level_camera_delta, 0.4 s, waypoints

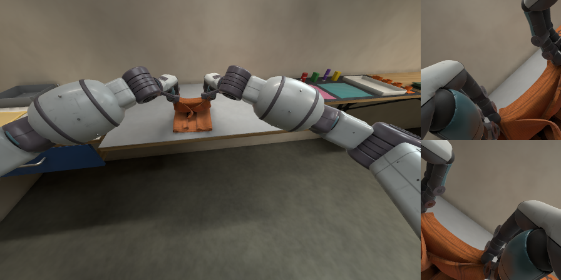R -5 301 641, -13 87 47, -28 -49 82, 0, tips 22 55 150, 31 69 154, 6 66 152. L -173 302 628, -3 87 49, -16 47 -87, 0, tips 22 -53 152, 31 -70 155, 5 -64 153. Base. Head -8 42. Camera 1226, 0 67 74, 100 0 0

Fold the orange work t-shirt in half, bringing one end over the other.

R497531484505501501500t502516493i498483493m501497498 L498531483505501500500t502480492i499518493m501504498 B500500500 E500500
